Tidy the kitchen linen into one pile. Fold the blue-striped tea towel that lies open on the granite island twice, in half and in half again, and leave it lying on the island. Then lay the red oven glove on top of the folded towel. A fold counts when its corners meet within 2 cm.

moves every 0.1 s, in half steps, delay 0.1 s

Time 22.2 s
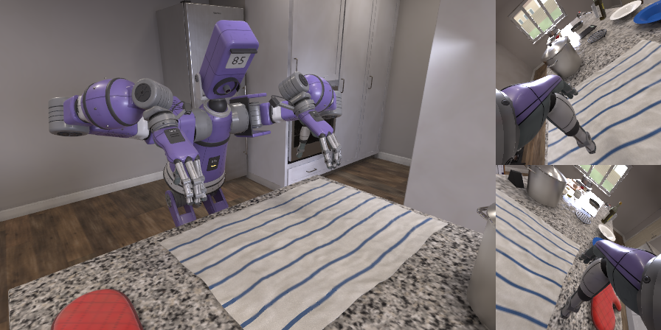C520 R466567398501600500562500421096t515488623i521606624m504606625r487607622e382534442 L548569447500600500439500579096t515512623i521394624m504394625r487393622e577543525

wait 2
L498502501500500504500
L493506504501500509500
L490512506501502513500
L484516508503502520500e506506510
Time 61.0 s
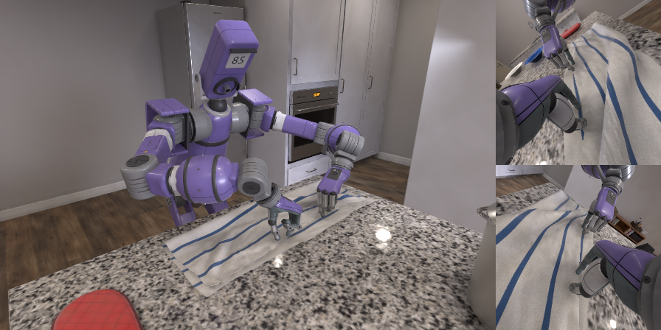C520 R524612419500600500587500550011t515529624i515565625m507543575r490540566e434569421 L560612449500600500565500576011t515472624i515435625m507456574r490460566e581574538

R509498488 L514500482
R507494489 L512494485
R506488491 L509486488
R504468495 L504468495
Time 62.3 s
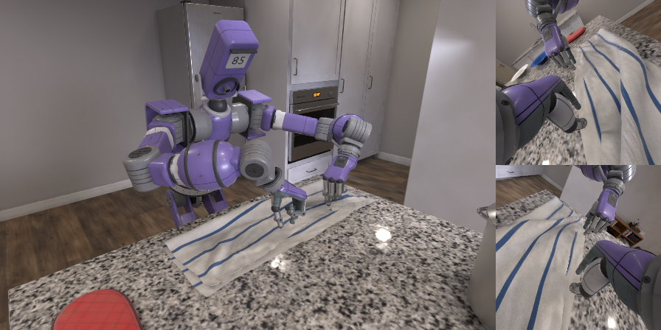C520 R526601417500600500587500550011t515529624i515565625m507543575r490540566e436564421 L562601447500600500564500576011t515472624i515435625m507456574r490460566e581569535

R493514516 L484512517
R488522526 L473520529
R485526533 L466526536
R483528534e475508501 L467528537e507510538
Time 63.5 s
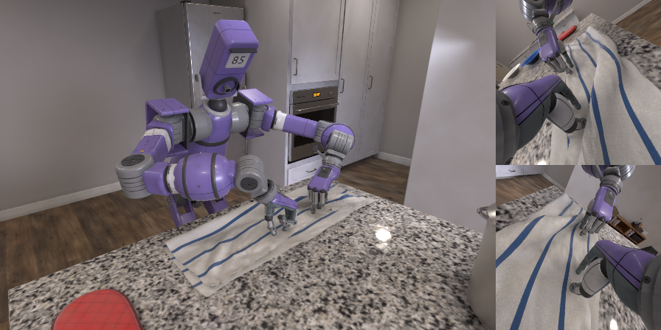C520 R522613425500600500587500549011t515529624i515565625m507543575r490540566e430569421 L554613455500600500564500576011t515472624i515435625m507456574r490460566e582574544

R506502491 L510500486
R506502491 L510500486
R508500490t500499500i500501501 L510500486
R508500490 L509500488
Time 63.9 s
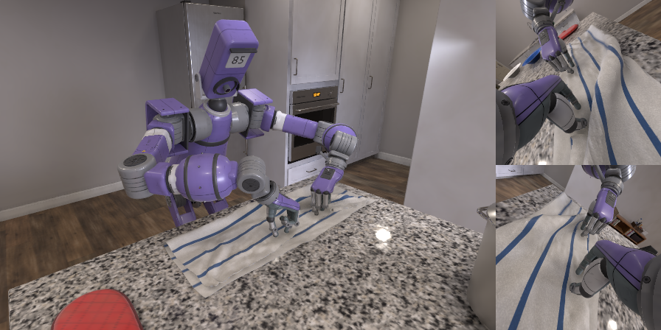C520 R524613424500600500587500550011t515528624i515565625m507543575r490540566e432569421 L556613453500600500564500576011t515472624i515435625m507456574r490460566e581574542

R506502491 L508500490
Ri499501500 L506500494
hold
hold
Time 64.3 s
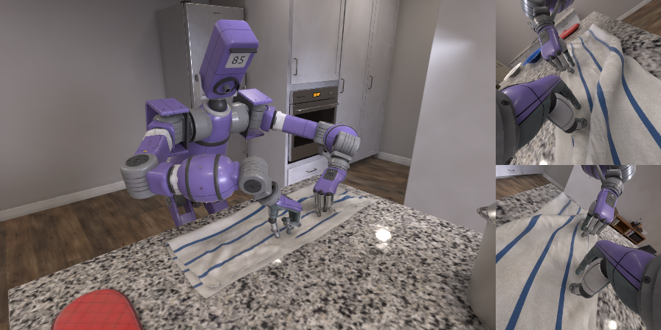C520 R524613422500600500587500550011t515528624i515565625m507543575r490540566e433569421 L557613451500600500565500576011t515472624i515435625m507456574r490460566e581574540

hold
R502500499 L502498499
L502496496
R504498495 L503498493
R505498492 L506500491
R506500491 L508500490
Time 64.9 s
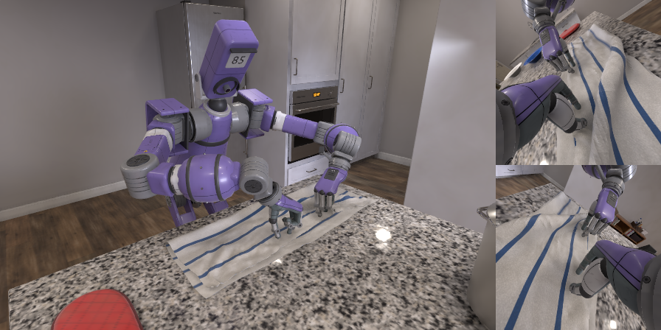C520 R525613422500600500587500550012t515528624i515566625m507543575r490540566e434569421 L558613450500600500564500576011t515472624i515435625m507456574r490460566e581574539

R506500491 L508498490
R506500491 L507500489
R506500491 L509500488
R507500493 L510500489
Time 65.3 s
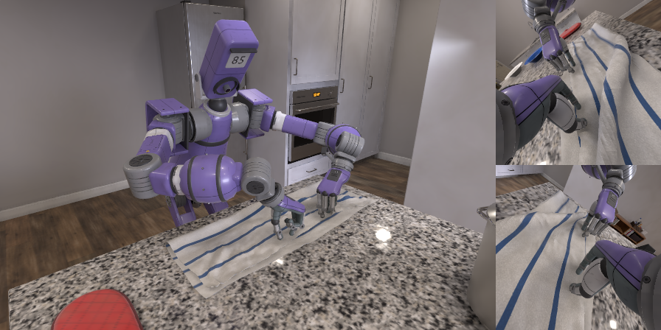C520 R526613420500600500587500549012t515528624i515566626m507543575r490540566e435569421 L560613448500600500565500576011t515472624i515435625m507456574r490460566e580574537

R507500493 L508500490
hold
hold
hold
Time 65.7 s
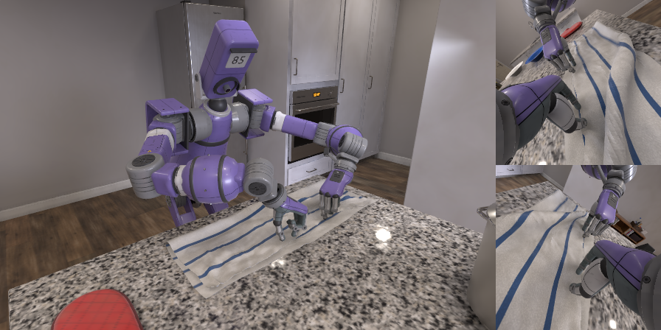C520 R527613419500600500587500550012t515528624i515566626m507543575r490540566e437569421 L561613447500600500565500576011t515472624i515435625m507456574r490460566e580574536

R498488501500496500500t500497500i500503500 L499488503500504500500t500504500i500496500
R496474505500492500500t500492500i500508500 L498474504500508500500t500510500i500490500
R493456511500488500500t500488500i500512500 L492456510500510500500t500513500i500487500
R488448522500488500500t500490500i500510500 L488450519500512500500
R480454540500490500500e485474495 L484454536500512500500
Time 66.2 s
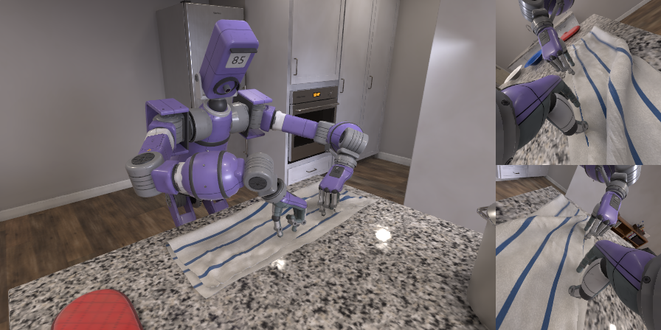C520 R526607420500600500584500555026t515519624i515575626m507543575r490540566e436566421 L560607448500600500569500573027t515482624i515424625m507456574r490460566e581571536

R474472561501492502500 L479470553
R471488575 L474486564e514492557
R470496577 L473496566501502502500e512494561
R470500580502500499500 L474500568
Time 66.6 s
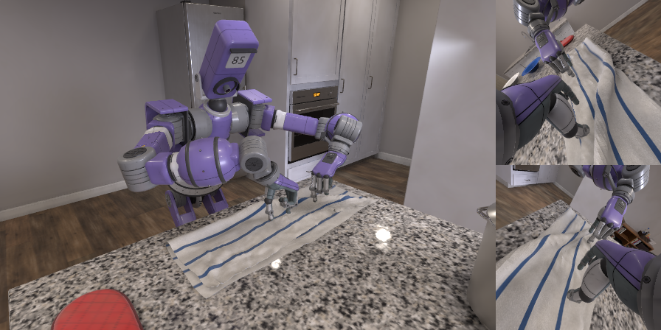C520 R521601433500600500581501559031t515515624i515579626m507543575r490540566e430564421 L555601459500600500572500570032t515485624i515421625m507456574r490460566e583570546

R470500580 L474502568
R469500583 L472500569
R470500580 L474500568
R472502576e486494500 L475500565
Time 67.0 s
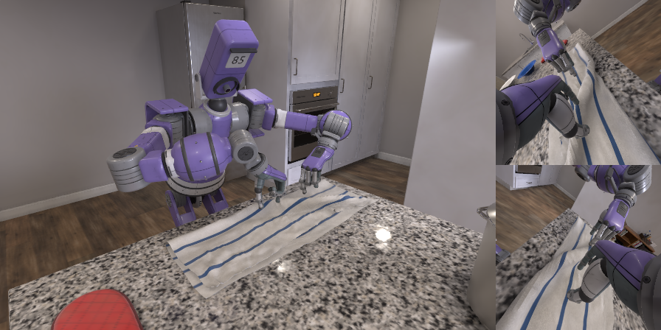C520 R515601450500600500581500558031t515515624i515579626m507543575r490540566e424564421 L550601473500600500572500569032t515485624i515421625m507456574r490460566e584569559

R474502568 L476502560e498488558
R479500553 L481500545
R486498537 L488498531
R493502519 L495502515
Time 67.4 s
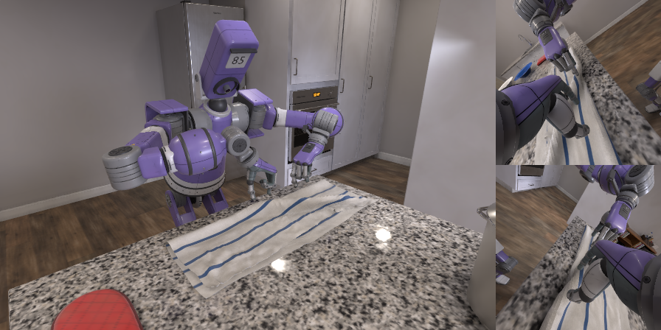C520 R510601463500600500581500558031t515515624i515579626m507543575r490540566e423563421 L545601484500600500572500569032t515485624i515421625m507456574r490460566e584567569

hold
hold
hold
R502512499 L502512496
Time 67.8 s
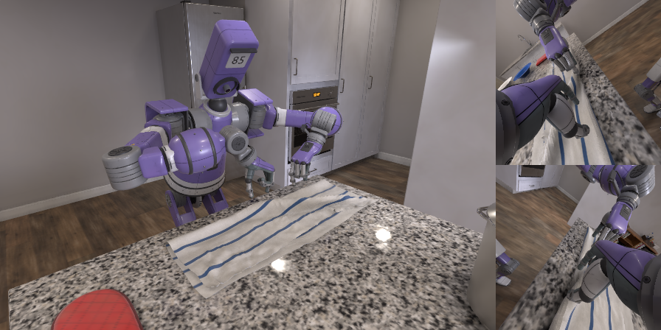C520 R509601464500600500581500559031t515515624i515579626m507543575r490540566e423563421 L545601485499600500572500569032t515485624i515421625m507456574r490460566e584567570

R502524496 L505524492
R504532495 L507532489
R505534492 L510534486
R508532490 L512534485
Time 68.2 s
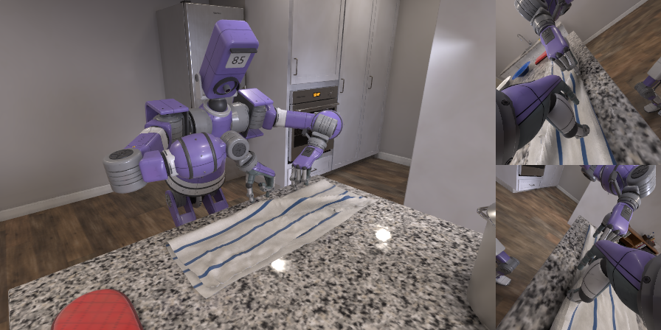C520 R510607463500600500581500559031t515515624i515579626m507543575r490540566e423566421 L546607483499600500572500569032t515485624i515421625m507456574r490460566e583570568

R510528486 L512528485
R514522484 L514522484
R514516482 L514516482
R518510479 L516510481
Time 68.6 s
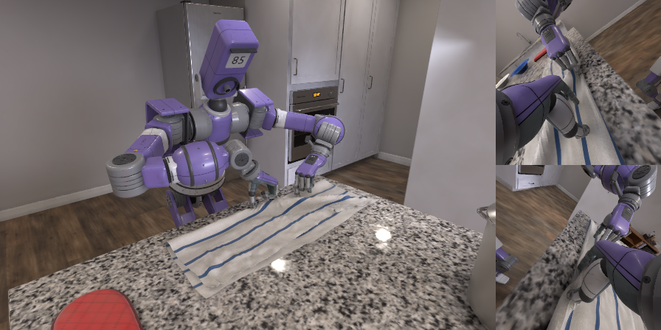C520 R513612460500600500581500559031t515515624i515579626m507543575r490540566e424568421 L549612480499600500572500569032t515485624i515421625m507456574r490460566e583572566

R520504478 L515504479
R521500477 L517500478
R521498477 L517498478
R521498477 L518500479
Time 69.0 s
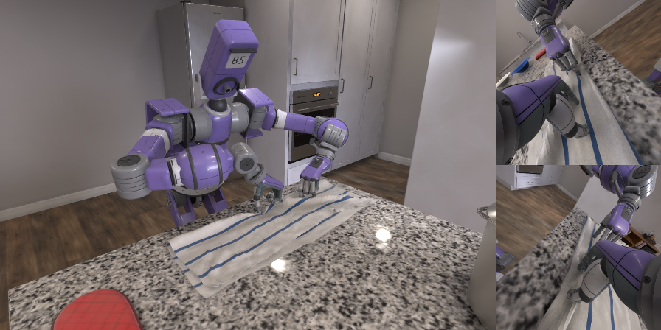C520 R517612455500600500581500559031t515515624i515579626m507543575r490540566e427569421 L553612475499600500572500569032t515485624i515421625m507456574r490460566e583573562

R521500477 L518500479
R523500476 L517500478
R520500476 L517498478
R520500478 L515500479
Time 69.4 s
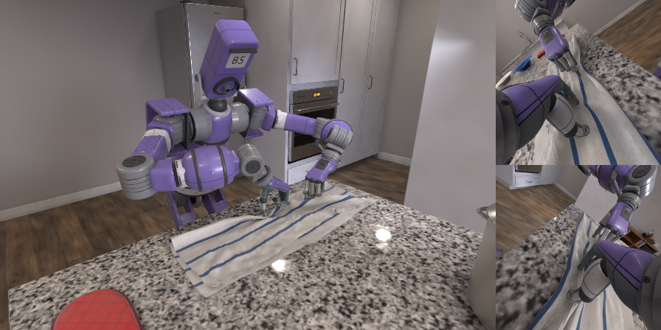C520 R521612451500600500581500559031t515515624i515579626m507543575r490540566e431569421 L556612471499600500572500569032t515485624i515421625m507456574r490460566e583574558

R517500482e513494499 L514500482
R511500488 L510500489
hold
hold
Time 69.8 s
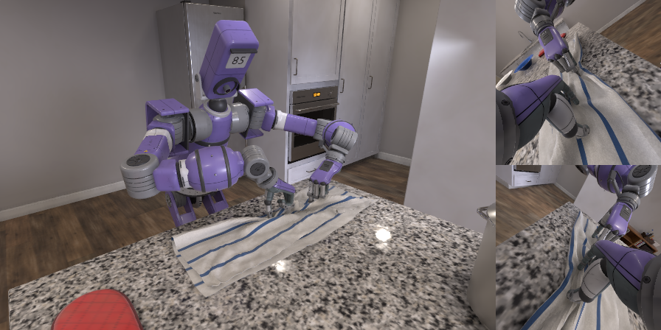C520 R524612448500600500581500559031t515515624i515579626m507543575r490540566e433569421 L558612469499600500572500569032t515485624i515421625m507456574r490460566e583574555

hold
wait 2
R498488501t500506500i500495500 L498490501t500499500e503488501
R496472505 L497476502t500493500i500506500m500500499r500500499
R494454509i500495500 L498460504t501487499i501512499m500500497r500500497
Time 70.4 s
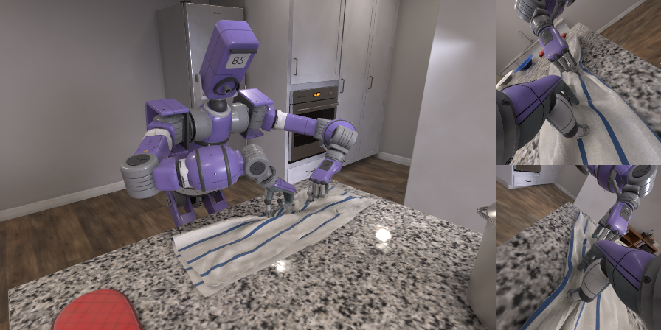C520 R523610448500600500581500559026t515519624i515575626m507543575r490540566e432567421 L558610469500600500572500569029t515484624i515422625m507456574r490460566e584572556

R491446508t500504500i500494500 L496454505t501483498i501516498
R486442500t500503500 L499452506500496500500t500503501i500498501m500500501r500500502
R477448486t500503500i500496500 L503456505500492500500i499492501r500500503
R466464460497502499500i500496499 L512468504500484500500
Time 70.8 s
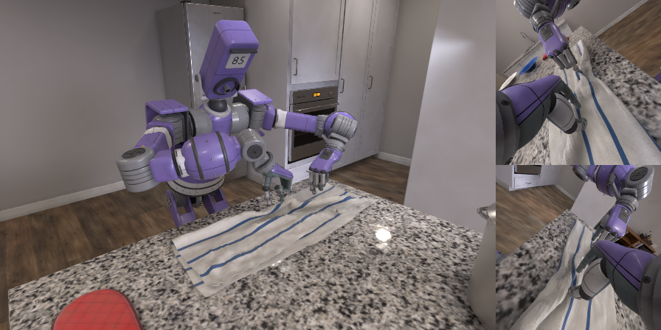C520 R520599448500600500581500558019t515523624i515570626m507543575r490540566e430563421 L558601470500600500570500571021t515478624i515428625m507457573r490460566e584569556

R456482433t500508499i501490498m500500498r500500498e449488501 L521482503500476500500t500504500
R449494414496502498500t499500500i500499500m499500500r500500499e444492504 L527490502500470500500
R446498406t500505499i500496499m500500499r500500499e445496506 L532494502500468500500
R444500406496504498500t500498501i500505501m500500501r500500501 L532496502500466500500
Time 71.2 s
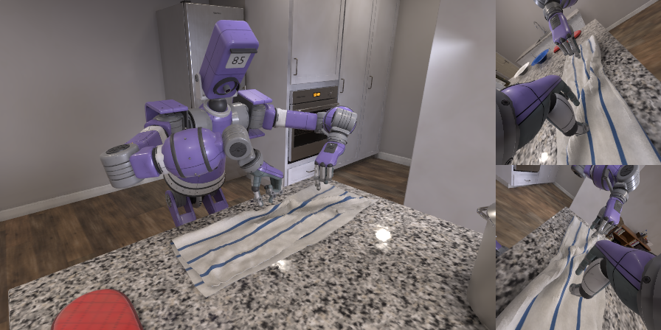C520 R510596432502600498582500557013t515526624i515565625m506543574r490540565e419561421 L563598470500600500555500583027t515482625i515424625m507456574r490460566e584567560

R446502409i500504501 L530498503500468500500
R446500409496504498500 L532496502500468500500
R447500408t500499500 L532496502500468500500
R446500406496502498500 L531496500500468500500
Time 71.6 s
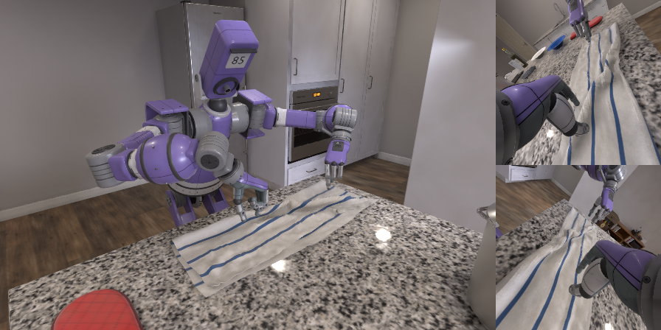C520 R499596413504600496583499555016t515525625i516569626m506543574r490540566e411562423 L569597471499600500534500594027t515482624i515424625m507456574r490460566e584566564

R446500409497502499500e482490504 L529498501500468500500
R446500409494504499500e489490502 L530498503500468500500
R447498408e498494501 L530498503499468498500
R453500416496502498500 L529496501499470498500
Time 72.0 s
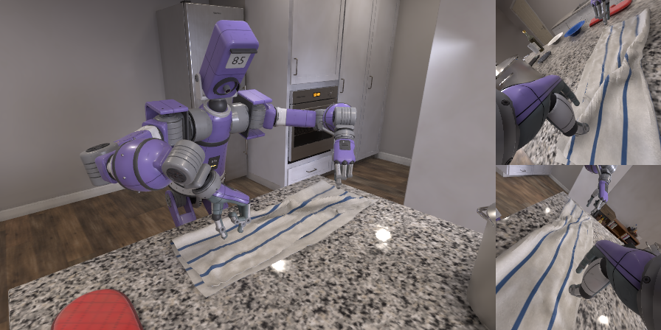C520 R488596394505600493584499554016t515525625i516569626m506543574r490540566e409561424 L575596471500600499512501599027t515482624i515424625m507456574r490460566e584565567

R456502426497502499500 L524500501502474499500
R468500445 L519498500500482500500
R478500462 L513498502500488500500
R491500482 L506500501500494500500
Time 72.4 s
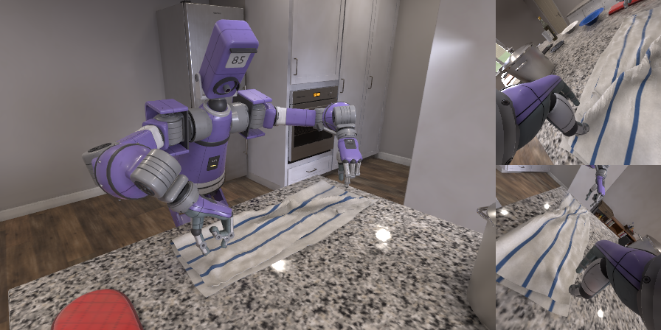C520 R481596382506600492585499553016t515525625i516569626m506543574r490540566e411561423 L579596471500600500498500600027t515482624i515424625m507456574r490460566e584564568

R497500495497500499500 L503500501
hold
R500500500
hold
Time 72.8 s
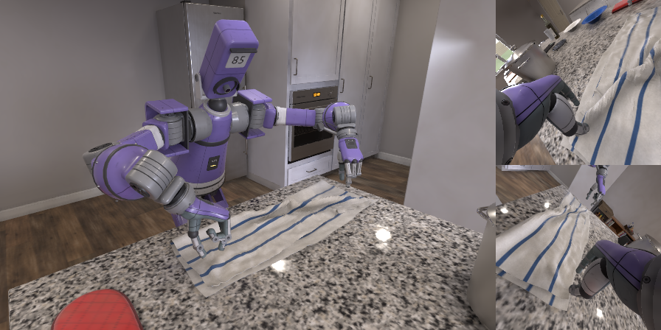C520 R480596381506599491585500553016t515525625i516569626m506543574r490540566e411561423 L580596471500600500497500600027t515482624i515424625m507456574r490460566e584564568

L501506494500496500500
L503512489500490500500
L504522481500484500500
L507528477500480500500
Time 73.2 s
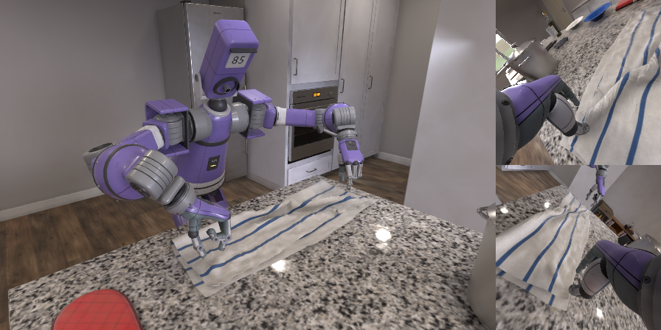C520 R480596381506599491585500553016t515525625i516569626m506543574r490540566e411561423 L580598469500600500491500600027t515482624i515424625m507456574r490460566e584565566

L506530480500482500500
L503530486500488500500e500508488
L500532493500494500500e500506496
L501532497e499506503
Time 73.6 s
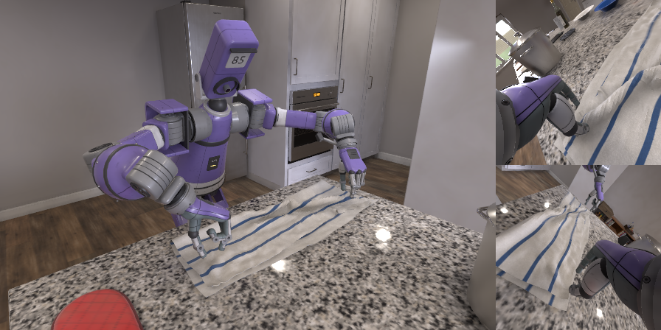C520 R480596381506599491585500553016t515525625i516569626m506543574r490540566e411561423 L581605466500600500481500598027t515482624i515424625m507456574r490460566e584567564

L500532500
L501526502
hold
L501506502
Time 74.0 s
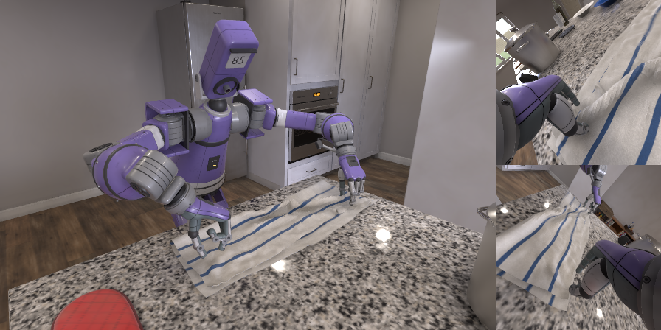C520 R480596381506599491585500553016t515525625i516569626m506543574r490540566e411561423 L581610466500600500481500598027t515482624i515424625m507456574r490460566e584569564

hold
L500500500t500494500i500504500
hold
Lt500494500i500504500
Lt500495500i500504500
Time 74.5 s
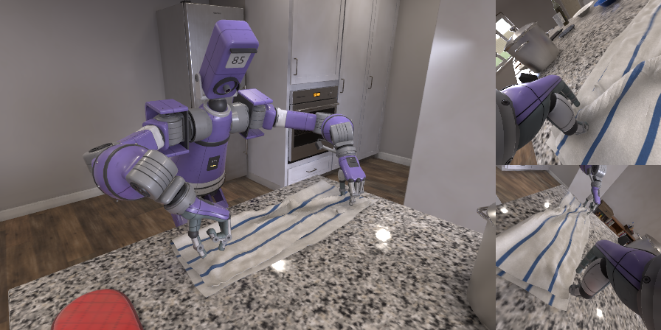C520 R480596381506599491585500553016t515525625i516569626m506543574r490540566e411561423 L581610466500600500481500598020t515477625i515428625m507456574r490460566e584569564

Lt500496500i500504500
Lt500496500i500504500
Lt500496500i500504500
Lt500495500i500504500
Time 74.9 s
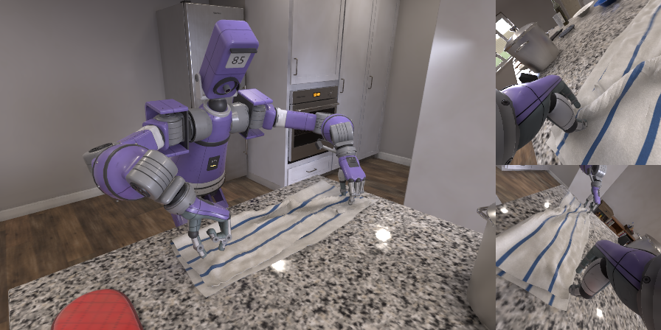C520 R480596381506599491585500553016t515525625i516569626m506543574r490540566e411561423 L581610466500600500481500598013t515472625i515432625m507456574r490460566e584569564

Lt500496500i500504500
Lt500495500i500504500
Lt500495500i500504500
Lt499495500i500505500
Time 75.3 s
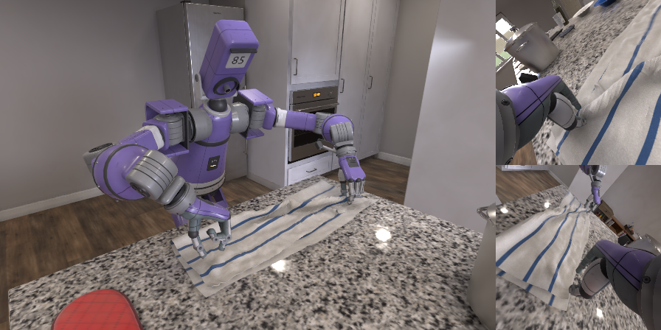C520 R480596381506599491585500553016t515525625i516569626m506543574r490540566e411561423 L581610466500600500481500598005t515467625i515437625m507456574r490460566e584569564

Lt500495500i501505500
Lt500495500i501505500
Lt500495500i500505500
Lt500495500i500505500
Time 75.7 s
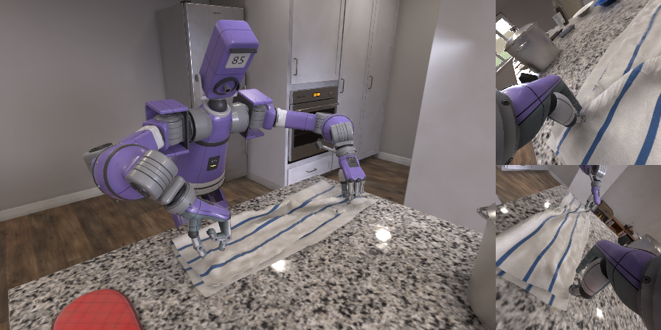C520 R480596381506599491585500553016t515525625i516569626m506543574r490540566e411561423 L581610466500600500481500598000t515461625i516442626m507456574r490460566e584569564

Lt500494500i501505500
Lt500494499i501506499
Lt500493499i501507499
Lt500495499i500505499
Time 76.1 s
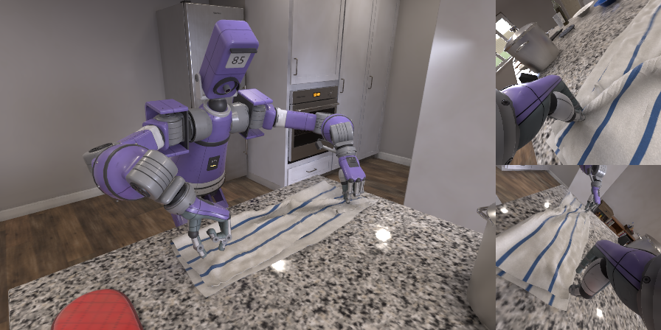C520 R480596381506599491585500553016t515525625i516569626m506543574r490540566e411561423 L581610466500600500481500598000t515459626i516444627m507456574r490460566e584569564

Lt501490496i502511496m500500499r500500499
Lt501481494i503519494m500500497r500500497
Lt502477492i504521492
Lm500500497r500500497
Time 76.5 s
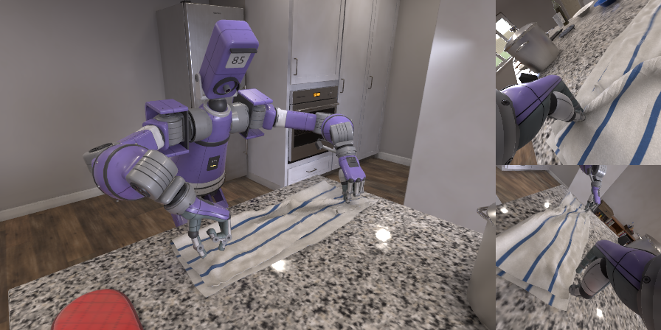C520 R480596381506599491585500553016t515525625i516569626m506543574r490540566e411561423 L581610466500600500481500598000t515459626i516445626m507456572r490460564e584569564

Lm500500497r500500497
Li504521492m500500497r500500497
Lm500500497r500500497
Lm500500497r500500497
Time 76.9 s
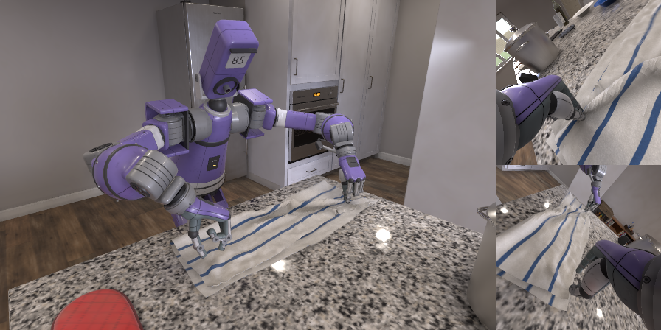C520 R480596381506599491585500553016t515525625i516569626m506543574r490540566e411561423 L581610466500600500481500598000t515459626i516446626m507456568r490460561e584569564

Lm500500497
Lm500500497r500499498
Lm500500497r500499498
Lm500499498
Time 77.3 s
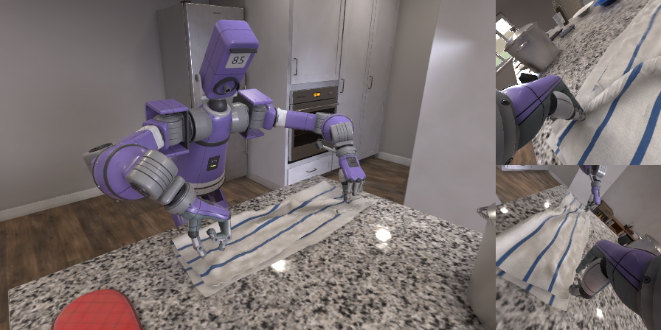C520 R480596381506599491585500553016t515525625i516569626m506543574r490540566e411561423 L581610466500600500481500598000t515459626i516446626m507456565r490459558e584569564

Lr500499499
Lm500499499
Lr500498499
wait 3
L499494503500502500500
L497484507500504500500
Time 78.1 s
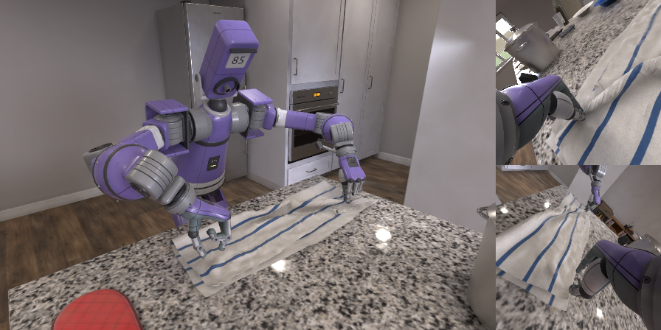C520 R480596381506599491585500553016t515525625i516569626m506543574r490540566e411561423 L581610466500600500481500598000t515459626i516446626m507455563r490457556e584569564

L493470511500508500500
L491460515500512500500
L488454519500514500500
L486456523500514500500
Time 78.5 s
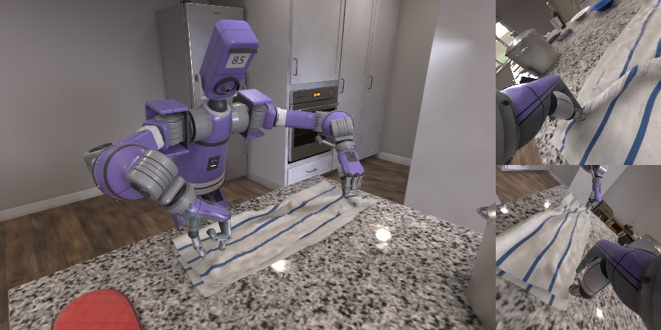C520 R480596381506599491585500553016t515525625i516569626m506543574r490540566e411561423 L580604469500600500488500599000t515459626i516446626m507455563r490457556e584566567

L483462529500518500500
L478466537500522500500
L473472547500524500500
L469480552500524500500
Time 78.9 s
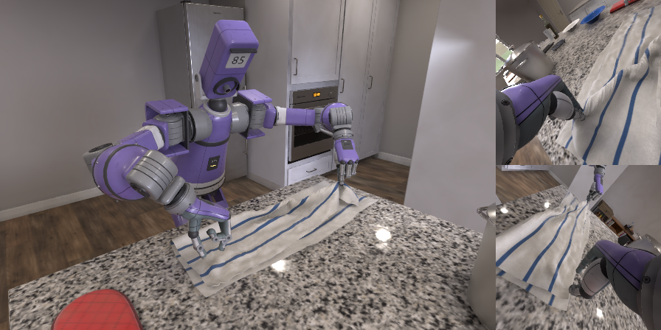C520 R481596381506599491585500553016t515525625i516569626m506543574r490540566e411561423 L576596475500600500501500600000t515459626i516446626m507455563r490457556e583563573

L467488556501526502500
L465490557501528502500
L465488557501528502500
L466488554500526500500
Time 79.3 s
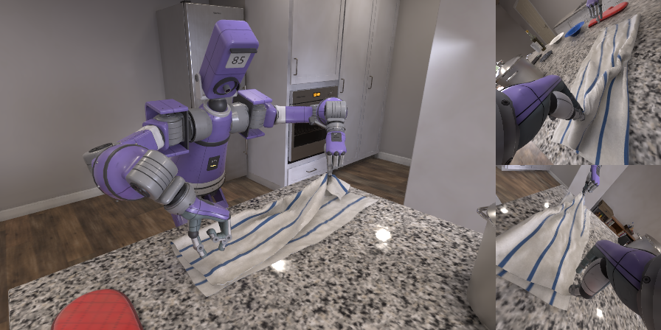C520 R480596381506599491585500553016t515525625i516569626m506543574r490540566e411561423 L569593487500600499520500598000t515459626i516446626m507455563r490457556e581561583

L471490548500522500500
L478494537501516502500
L488496522501510502500
hold
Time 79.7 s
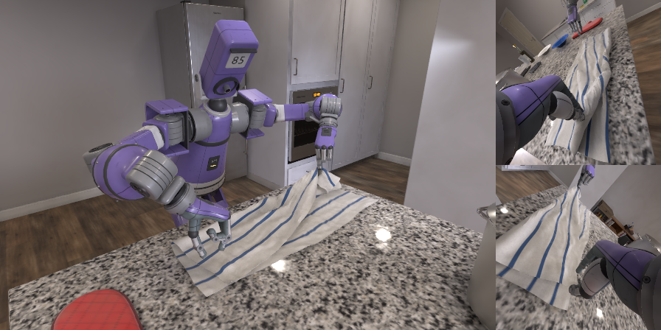C520 R480596381506599491585500553016t515525625i516569626m506543574r490540566e411561423 L564591496500600499533501594000t514459626i516446626m507455563r490457556e578559590

L499500503
L500500500
hold
hold
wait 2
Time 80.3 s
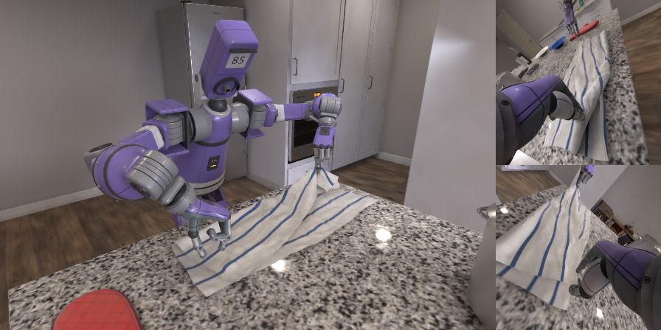C520 R480596381506599491585500553016t515525625i516569626m506543574r490540566e411561423 L563591496500600500534501594000t514459626i516446626m507455563r490457556e578559590

hold
L502500511500504500500
L504502521500508500500
L507508526500510500500
L505516523502510499500
L503530512502510499500
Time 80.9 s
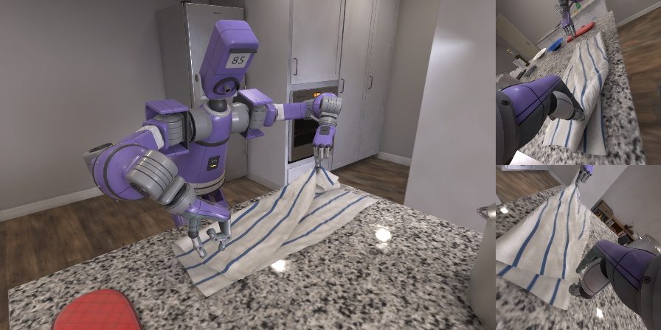C520 R480596381506599491585500553016t515525625i516569626m506543574r490540566e411561423 L564592500500600500539501592000t514459626i516446626m507455563r490457556e576558594

R500500500 L499542503500510500500
L498548497500508500500
L499548494500506500500
L497542492500506500500
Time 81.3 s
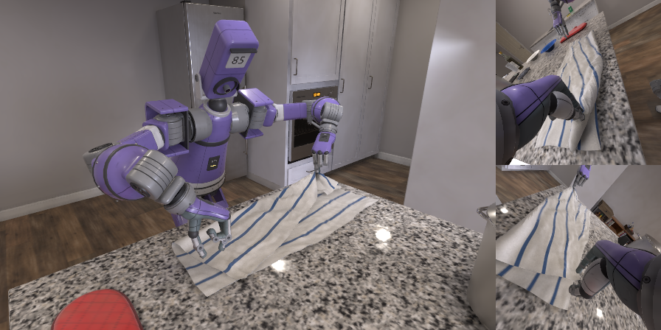C520 R480596381506599491585500553016t515525625i516569626m506543574r490540566e411561423 L564600501500600500545500589000t514459626i516446626m507455563r490457556e576559594

L497532495
L499518498500502500500t502487495i502512495m500501503r500501502
L500508500t501504498i500496499m500501506r500503506
Lt501516499i499486500m500502508r500502506
